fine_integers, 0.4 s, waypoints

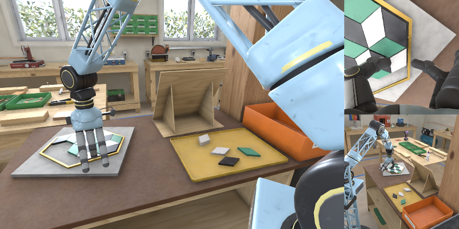R 729 -183 928, -1 1 -100, -80 60 1, 46, tips 0 -36 158, 30 123 158, 0 33 161, -30 124 157. Base. Camera 197 210 1329, 41 -82 -39, -89 -45 1
72934,-18288,92773,14097,-28047,-169,4552,0,-3585,15798,3034,12294,15807,0,3296,16053,-3034,12425,15738,0,0,0

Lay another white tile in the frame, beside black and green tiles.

64699,-23727,93087,7857,-30362,-53,4569,0,-3558,15806,3034,12379,15716,0,3312,16043,-3034,12404,15651,-5,-4,1
